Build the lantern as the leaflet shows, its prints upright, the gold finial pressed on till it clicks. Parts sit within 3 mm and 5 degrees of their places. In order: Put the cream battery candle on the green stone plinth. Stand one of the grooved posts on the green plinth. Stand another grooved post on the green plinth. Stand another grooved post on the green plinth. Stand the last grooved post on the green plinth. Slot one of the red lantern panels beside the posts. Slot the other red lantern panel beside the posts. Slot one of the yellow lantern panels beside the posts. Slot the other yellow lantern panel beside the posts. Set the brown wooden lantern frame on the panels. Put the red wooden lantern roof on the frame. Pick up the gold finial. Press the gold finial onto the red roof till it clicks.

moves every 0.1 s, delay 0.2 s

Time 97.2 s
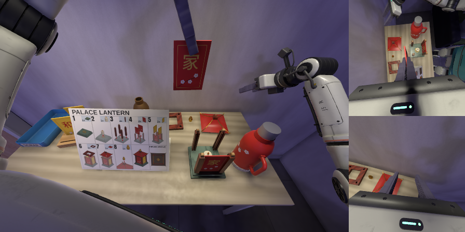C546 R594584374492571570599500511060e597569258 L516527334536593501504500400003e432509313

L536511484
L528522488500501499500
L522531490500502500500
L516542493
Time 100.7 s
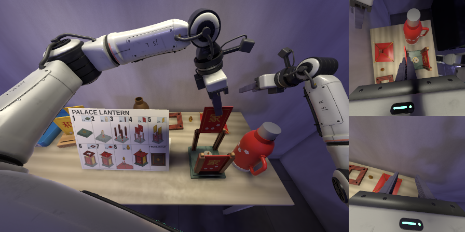C546 R594584374492571570599500511060e597569258 L540575323538593500499500400003e442529319

L500532500
L500533500
L500533500
L500533500
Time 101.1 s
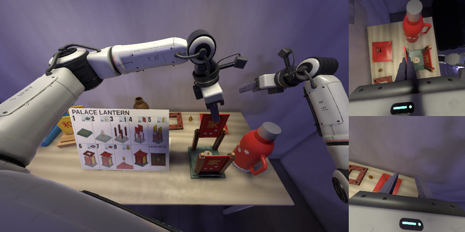C546 R594584374492571570599500511060e597569258 L541586323538593500499500400003e441533319

L500533500
L499533499
L500527499
L500520500
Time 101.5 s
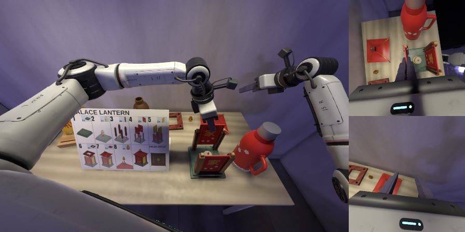C546 R594584374492571570599500511060e597569258 L541601323538593500499500400003e440541320

L500514500
L499511500
L500506500
L500502500
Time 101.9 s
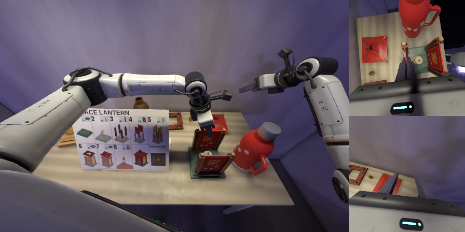C546 R594584374492571570599500511060e597569258 L540609323538593500499500400003e440546319

hold
hold
hold
L500500500500500500521
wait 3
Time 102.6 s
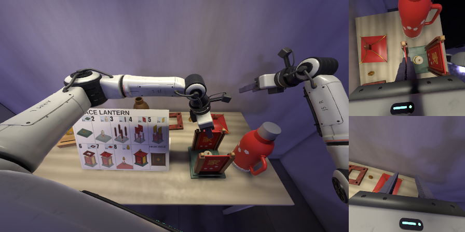C546 R594584374492571570599500511060e597569258 L540610323538593500499500400003e440546319

hold
hold
L500497500
L497482500
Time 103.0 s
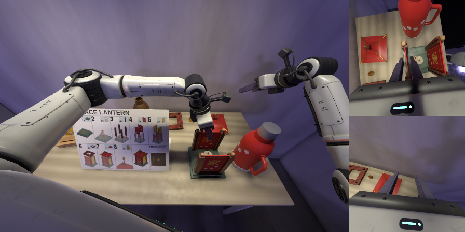C546 R594584374492571570599500511060e597569258 L540610323538593500499500400024e440546319

L494464501500499500510
L493454501500493500500
L493452501500486500500
L491455503500482501500
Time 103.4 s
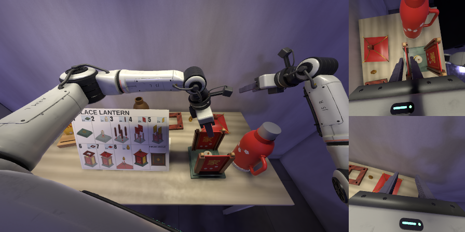C546 R594584374492571570599500511060e597569258 L539602323538593500500500400024e439543319

L489460504500480501500e496472498
L486466504499479500500e493474497
L481471505499479500500
L477475506500480500500
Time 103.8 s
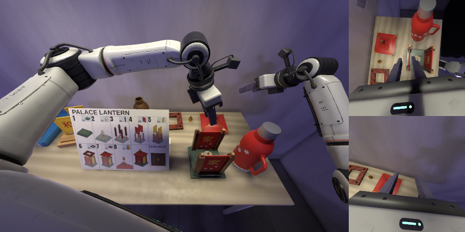C546 R594584374492571570599500511060e597569258 L535582324536593510525501403034e436531319

L473479507500480500500
L469484507500479500500
L465488507500479501500
L460492508500480501500
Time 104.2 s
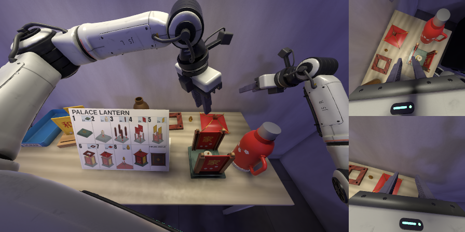C546 R594584374492571570599500511060e597569258 L525571327532593521554500416034e430523318

L457496508500480500500
L453500508499479500500
L451502509499479501500
L450503509500480501500
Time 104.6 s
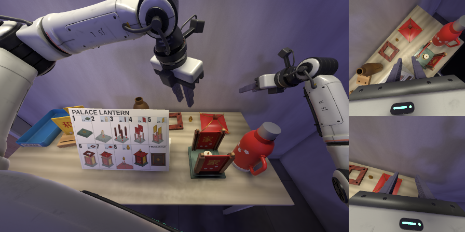C546 R594584374492571570599500511060e597569258 L508567331524592530578500437034e419521315

L450503509500480501500
L449503508500479501500e469502483
L449503508500479501500e471502482
L450503508500480500500e472506481
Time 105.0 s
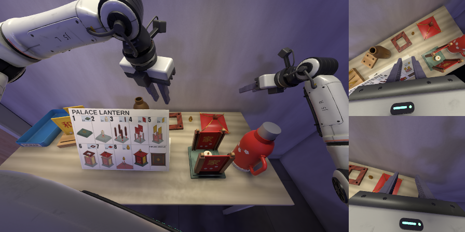C546 R594584374492571570599500511060e597569258 L486568335514593535593500464034e404523309

L450504508499480500500e473506480
L449504508499479501500e476507481
L449503508500479501500
L449503507500479501500
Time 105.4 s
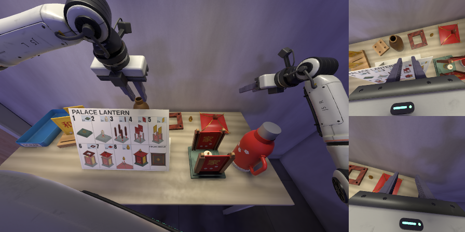C546 R594584374492571570599500511060e597569258 L464570339503593537600499495034e390525300

L449503507500480501500
L450503507500480501500
L450503507500479500500
L450503507500479500500
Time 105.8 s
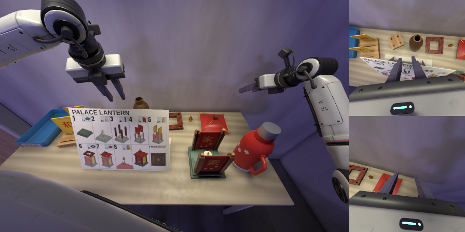C546 R594584374492571570599500511060e597569258 L442571343490593536596500526034e381529292

L449503507500479501500
L450503507500479501500
L450503506500480501500
L450503506501480501500
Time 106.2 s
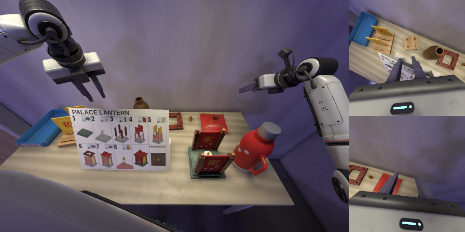C546 R594584374492571570599500511060e597569258 L419573346480593531583500556034e375533284

L450503506501479501500
L451504506500479500500
L451505506500480500500
L453507506500480501500
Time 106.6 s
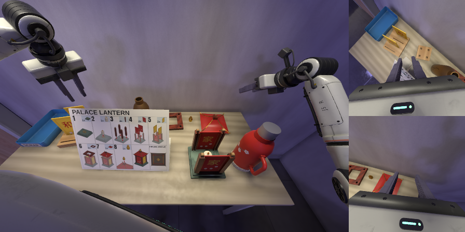C546 R594584374492571570599500511060e597569258 L394574349470593522558500581034e371535278

L456510505500479501500
L460513505501479501500
L464517504501480501500
L470521503500480501500
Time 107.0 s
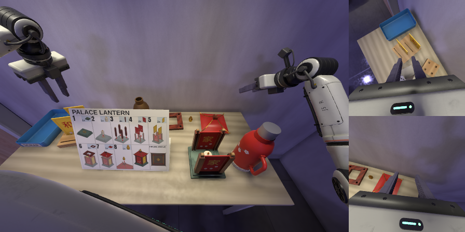C546 R594584374492571570599500511060e597569258 L376577352466593512534500594034e371536278

L474525502500480501500
L479531502501480501500e505500507
L483536501501481500500e506501508
L489538501500486500500e505503507
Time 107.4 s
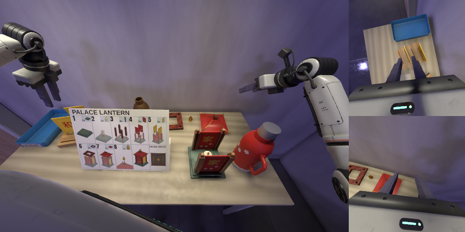C546 R594584374492571570599500511060e597569258 L362586353463593500503501600034e372537280

L493535500500492500500e504505505
L497521500e501503501
Le500501499
L500500500501500500500
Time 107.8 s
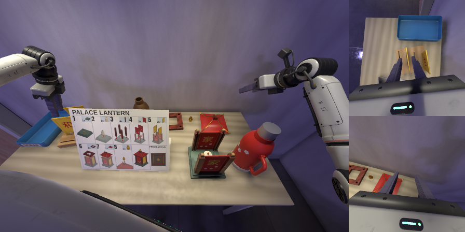C546 R594584374492571570599500511060e597569258 L357603354463593492481501598034e374538284

hold
L500500500
L500501500
L499510498
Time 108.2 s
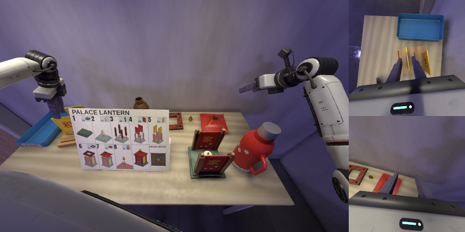C546 R594584374492571570599500511060e597569258 L356604354464593493480500598034e374538284

L497520497
L497522497
L497519498
L498515498
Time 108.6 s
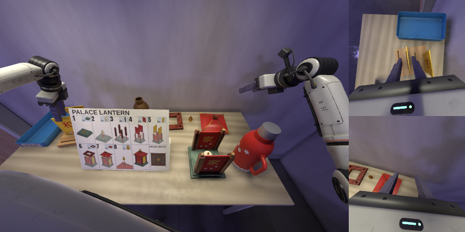C546 R594584374492571570599500511060e597569258 L356610353463593493481500598034e374539283

L498512498
L499507499
hold
L500500500
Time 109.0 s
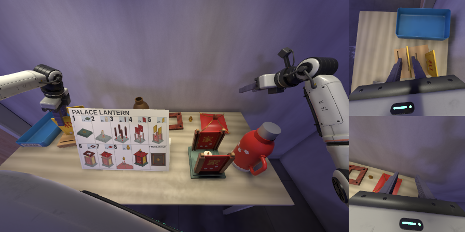C546 R594584374492571570599500511060e597569258 L354616352463593493481500598034e374540283

L500500500500500500466
hold
hold
hold
hold
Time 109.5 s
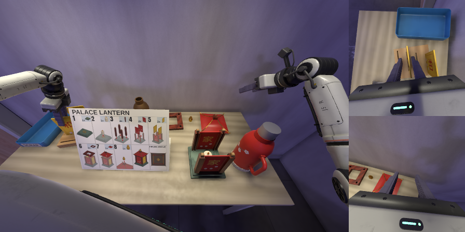C546 R594584374492571570599500511060e597569258 L355616352464593493481500598010e374540283

hold
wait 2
L500487500
L500472500500501500500
L500460500500504500500
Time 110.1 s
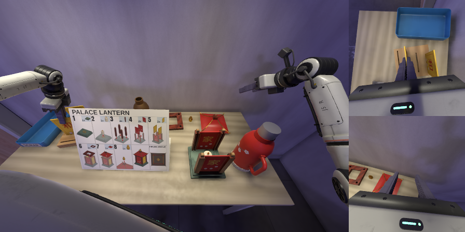C546 R594584374492571570599500511060e597569258 L355616352463593493481500598003e374540283

L500454500500507500500
L500449501500508500500
L501446502499510500500
L504446502499511500500
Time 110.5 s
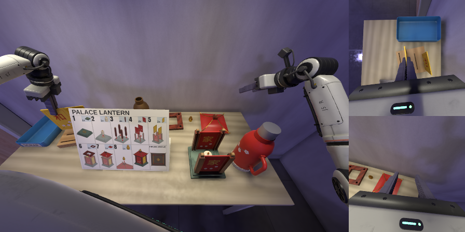C546 R594584374492571570599500511060e597569258 L355598352463593496488499599003e372538280

L508447504500512501500
L515450506500512501500
L523455508500512500500e508487512
L531463510500513500500e509484513
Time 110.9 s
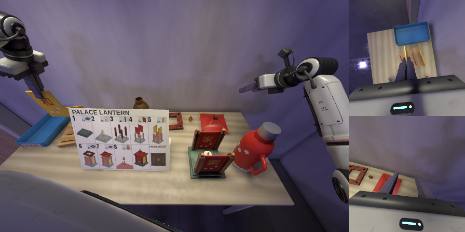C546 R594584374492571570599500511060e597569258 L359571354463593503508500600003e373534282

L538471512500513500500e510484513
L545481514500513500500e511484513
L550488515500513500500e513485515
L553494516500512500500
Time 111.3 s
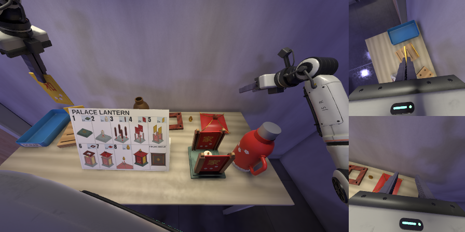C546 R594584374492571570599500511060e597569258 L372559358464593510525500597003e376529286

L554499516500511500500
L553502516500510500500
L553502516500510499500
L554502516500511499500
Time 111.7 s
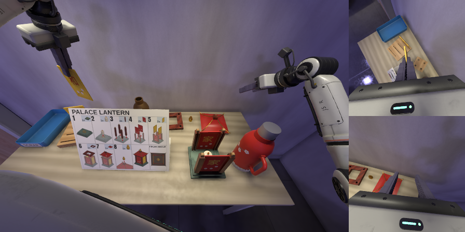C546 R594584374492571570599500511060e597569258 L398557365466593516543500590003e385523295

L554503515500511499500e524486517
L554502514500510499500e525484515
L554501512500510500500
L555503509500511500500
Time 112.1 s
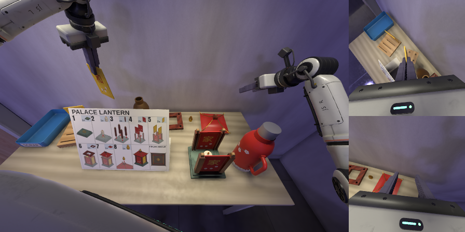C546 R594584374492571570599500511060e597569258 L419558371469593520556500583003e393519301

L555503506501512500500
L555502502501512499500
L556502498500511499500
L555502495500511500500
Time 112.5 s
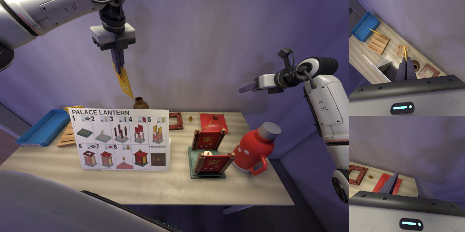C546 R594584374492571570599500511060e597569258 L444559374472593526569500572003e406516308

L555502492500512500500
L554502487500512499500
L552502483500512499500e525494505
L551502479500512500500
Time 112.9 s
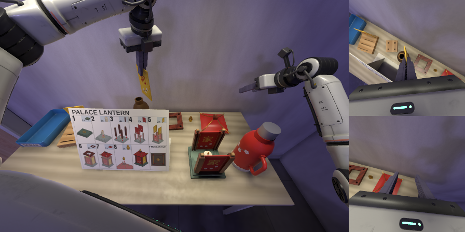C546 R594584374492571570599500511060e597569258 L468560371478593530581500559003e419515313

L550502476500511500500
L549503473500511500500
L547502471500511499500
L545502468499511499500e525487497
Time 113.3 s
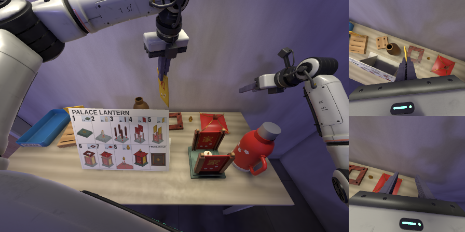C546 R594584374492571570599500511060e597569258 L490561360483593534590500544003e430513315

L544502466499510500500e525484494
L543501466500510500500
L543502466500510500500
L543502466500510499500
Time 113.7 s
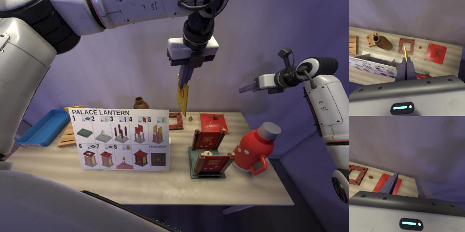C546 R594584374492571570599500511060e597569259 L513562344489593536596500527003e445508313

L543503465500509499500
L544503464499509500500
L544503465499509500500
L543504465500509499500
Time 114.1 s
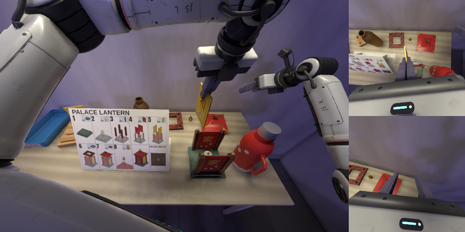C546 R594584374492571570599500511060e597569258 L532563328495593537599500513003e461507310

L541506466500508499500
L535508472500507500500
L527508479500505500500
L514505489
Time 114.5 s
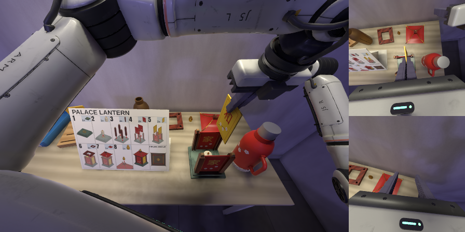C546 R594584374492571570599500511060e597569259 L547565315499593537600500502003e473507305

L504502497500501499500
hold
hold
hold
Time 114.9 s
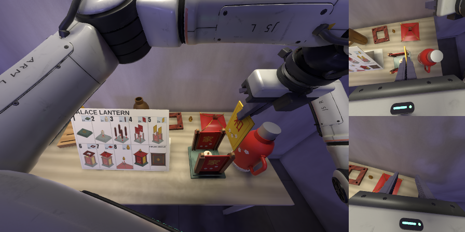C546 R594584374492571570599500511060e597569258 L553567310501593537600500499003e479508302

L499501500
L499502501500501500500
L500504501
L500505501
L500505500
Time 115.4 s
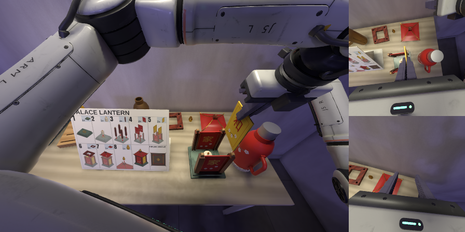C546 R594584374492571570599500511060e597569258 L552568311501593537600500498003e478509302

L500504500
L500504500
L500505500
L500505500
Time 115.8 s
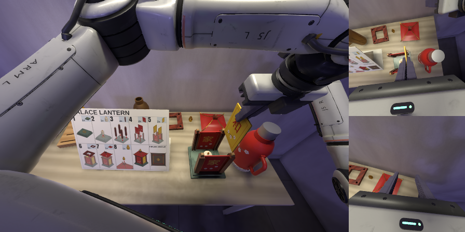C546 R594584374492571570599500511060e597569258 L552570311501593537600500498003e478510303

L500505500
L500505500
L500505500
L500505500
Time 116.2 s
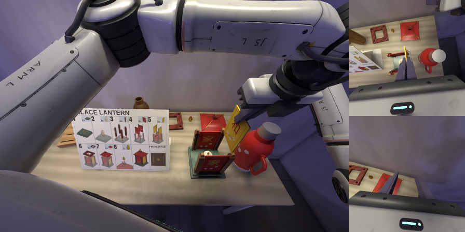C546 R594584374492571570599500511060e597569258 L552572311501593537600500498003e479511303

L500505500
hold
hold
hold
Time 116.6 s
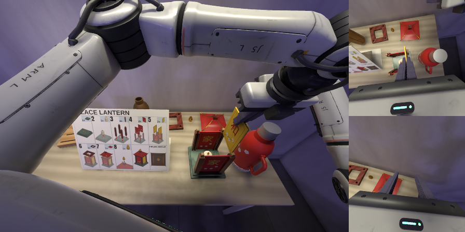C546 R594584374492571570599500511060e597569258 L552574311501593537600500498003e479512304

L500512500
L500525500
L500532500
L500533500
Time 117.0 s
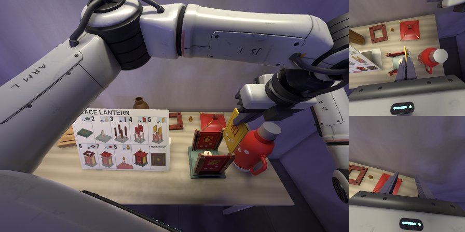C546 R594584374492571570599500511060e597569259 L552578311501593537600500498003e479514305

L500533499
L500533499
L500533500
L500532500
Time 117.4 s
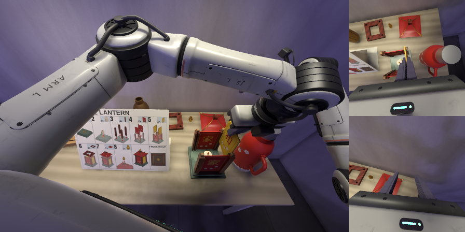C546 R594584374492571570599500511060e597569258 L552591311501593537600500498003e480520306

L500527499500500500500
L500520500
L500515500
L500512500
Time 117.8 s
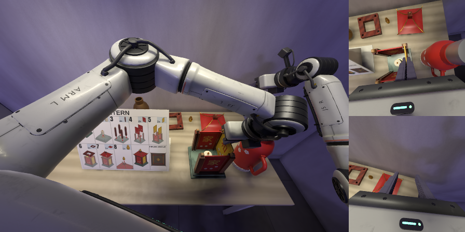C546 R594584374492571570599500511060e597569258 L552605311501593537600500498003e481527306

L500506500
hold
hold
L500500500500500500521
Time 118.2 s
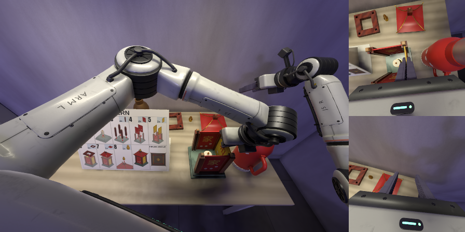C546 R594584374492571570599500511060e597569258 L552610311501593537600500498003e482529306

hold
hold
hold
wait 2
L500491498
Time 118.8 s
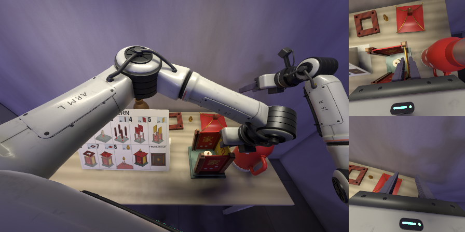C546 R594584374492571570599500511060e597569258 L552610311501593537600500498024e482529307

L500475496
L498461496500498500510
L495453498501494500500
L489452502501490500500
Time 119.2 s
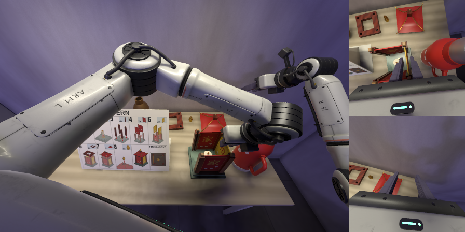C546 R594584374492571570599500511060e597569258 L552605310501593537600500498024e481527306

L482458505502487501500
L472466509502486501500
L462473513502486501500
L454480516501486501500
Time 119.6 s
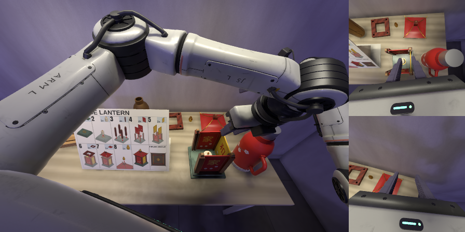C546 R594584374492571570599500511060e597569258 L548585310496592539599500511034e479516305

L450487518501487501500
L447493519502488501500e459489509
L446497519502488501500e458482503
L446499518501488501500e458486502
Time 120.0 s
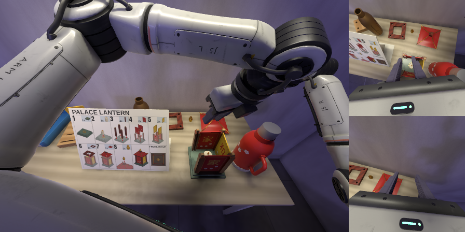C546 R594584374492571570599500511060e597569258 L529576317488591539595499531034e465510310

L447500518501488502500e458494503
L447501518501488502500
L446501518501488502500
L446500518501488502500
